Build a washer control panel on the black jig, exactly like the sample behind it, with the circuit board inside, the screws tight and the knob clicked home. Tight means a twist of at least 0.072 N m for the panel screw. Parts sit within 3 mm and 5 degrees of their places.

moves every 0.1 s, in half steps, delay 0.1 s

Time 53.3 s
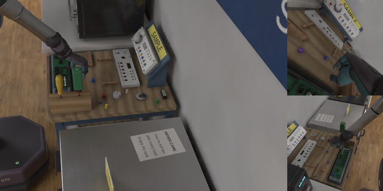C542 R434789610503598483598501521009t515530624i515563625m506544574r490540566l479539559e359669577

R634502482
R634506482i500501500
R633508479
R632510481501502498500
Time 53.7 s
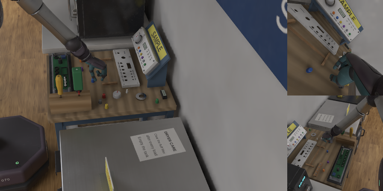C542 R458791606503599483598501521009t515530624i515564625m507544574r490540566l479539560e376668593

R632512481
R632514481499500497500
R615518485e555610612
R588522491
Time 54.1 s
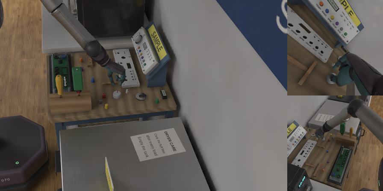C542 R481794602503599484598501520009t515530624i515564625m507544575r490540566l479539560e392677617

R554520496
R525514497
hold
hold
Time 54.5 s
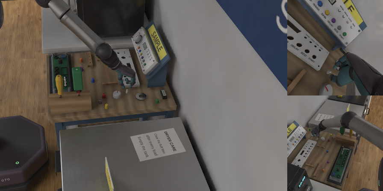C542 R491797601503599483598500520009t515530624i515564625m507544575r490540566l479539560e396692626

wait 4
R496498500
hold
R496498500
hold
hold
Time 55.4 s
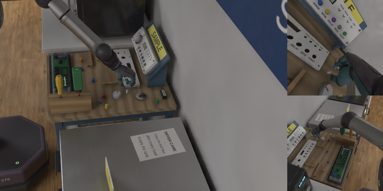C542 R491797601503599483598500520009t515530624i515564625m507544575r490540566l479539560e396693626

hold
R497504501
R499510502
R499522502
R499526502
R497522501
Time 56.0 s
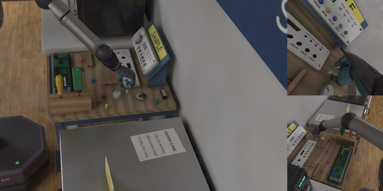C542 R491799601503599483598500520009t515530624i515564625m507544575r490540566l479539560e396695626

R497510501498500499500
hold
Rt500505500i501495500
hold
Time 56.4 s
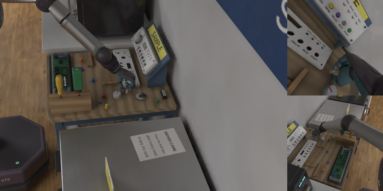C542 R491802601503598483598500520009t515530624i515564625m507544575r490540566l479539560e396697626

Ri500495500
Rt500504500i500495500
Rt500504500i500495500
Rt500504500i501494500
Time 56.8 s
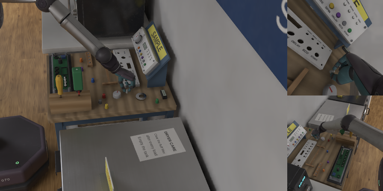C542 R491802601504598482598500520001t515535624i516559626m507544575r490540566l479539560e396697626

hold
Rt500503499i501496499m500500499r500500499l500500499
R497498501m500500497r500500498l500500498
Rr500500497
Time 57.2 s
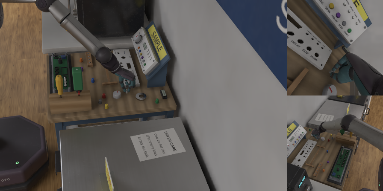C542 R491802601504598482598500520000t515536625i516555626m507544574r490540566l479539560e396697626

Ri500498499m500500497l500501498
hold
hold
Rr499501499
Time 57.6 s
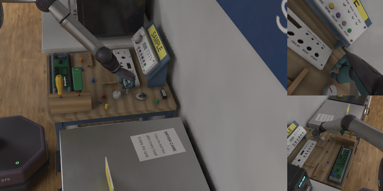C542 R491802601504598482598500520000t515537624i516556626m507544571r491540563l478540557e396697626

hold
R499496502
hold
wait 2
R494484501
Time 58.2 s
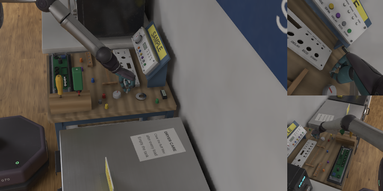C542 R491802601504598482598500520000t515537624i516556626m507544571r490541563l478540557e396697626

R487472502
R464462506
R433462513
R400464521
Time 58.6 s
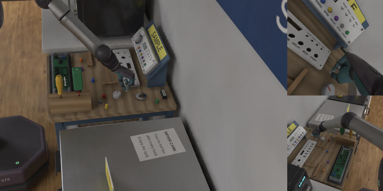C542 R489798602504598482598500520000t515537624i516556626m507544571r490541563l478540557e396691626

R377468527
R367472533
R364474533
R364474533
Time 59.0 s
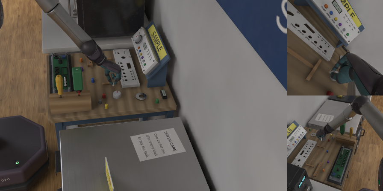C542 R470793605504598482598500520000t515537624i516556626m507544571r490541563l478540557e386673607

R364478533
R364480533e411492405
R364486533e416500420
R363490531e419506429
